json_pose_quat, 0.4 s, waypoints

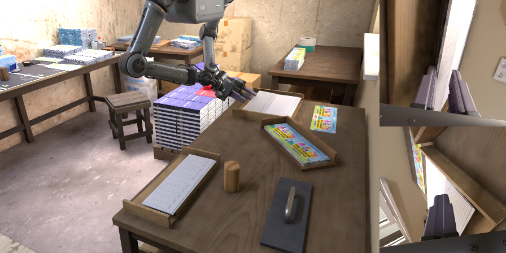R 284 -27 112, 68 51 -53, -42 -32 -85, 0. L 239 199 48, 91 14 -38, 38 6 92, 22. Base. Camera 904 -1261 619, -55 72 -43, 80 60 -3
{"right": {"position": [0.284, -0.027, 0.112], "rotation": [0.435, -0.782, 0.391, -0.218], "gripper": 0.000}, "left": {"position": [0.239, 0.199, 0.048], "rotation": [0.363, 0.540, 0.631, 0.421], "gripper": 0.022}, "base": [0.000, 0.000, 0.000]}

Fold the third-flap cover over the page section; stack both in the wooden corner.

{"right": {"position": [0.342, -0.022, 0.112], "rotation": [0.476, -0.821, 0.274, -0.155]}, "left": {"position": [0.238, 0.199, 0.071], "rotation": [0.408, 0.508, 0.593, 0.472], "gripper": 0.000}}
